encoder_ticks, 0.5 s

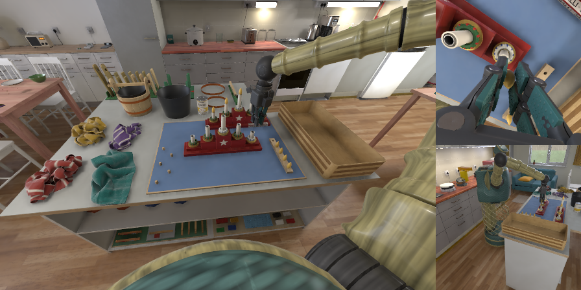R joints 156 48 15 112 -58 -64 -153, 647 -418 175, 1 -1 -100, 4 -100 1, 14. Torso joints 558. Base. Head -20 43. Camera 128 -28 592, 69 -25 -68, -34 -94 0
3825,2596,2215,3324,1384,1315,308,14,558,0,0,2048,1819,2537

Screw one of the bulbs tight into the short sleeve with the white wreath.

3803,2589,2233,3332,1383,1331,282,10,558,0,0,2048,1820,2537
